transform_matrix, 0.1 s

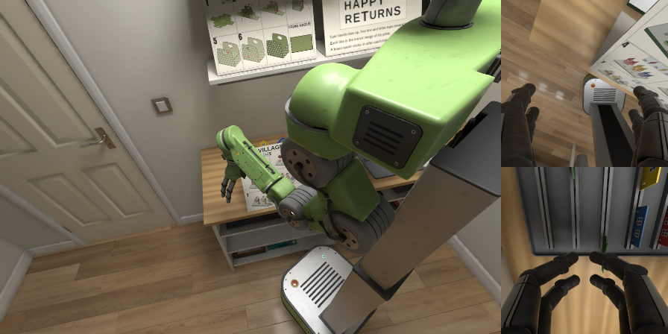R 393 -554 107, 0 1 -100, -90 44 0, 14, tips 18 -15 146, 18 15 146, -18 15 147, -18 -15 147. L 404 218 219, 0 0 -100, 0 -100 0, 126, tips 18 74 147, 18 -74 147, -18 -74 147, -18 74 147. Base. Camera -109 474 932, 59 -36 -73, -61 -79 -10
right matrix: -0.441 -0.897 0.004 0.393 -0.897 0.441 0.009 -0.554 -0.010 0.001 -1.000 0.107; gripper: 0.014; thumb: 0.018 -0.015 0.146; index: 0.018 0.015 0.146; middle: -0.018 0.015 0.147; ring: -0.018 -0.015 0.147
left matrix: 1.000 0.000 -0.001 0.404 0.000 -1.000 0.001 0.218 -0.001 -0.001 -1.000 0.219; gripper: 0.126; thumb: 0.018 0.074 0.147; index: 0.018 -0.074 0.147; middle: -0.018 -0.074 0.147; ring: -0.018 0.074 0.147
base: 0.000 0.000 0.000

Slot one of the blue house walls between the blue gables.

right matrix: -0.449 -0.893 0.001 0.348 -0.893 0.449 0.002 -0.586 -0.002 0.000 -1.000 0.105
left matrix: 1.000 -0.001 -0.002 0.404 -0.001 -1.000 0.001 0.218 -0.002 -0.001 -1.000 0.219
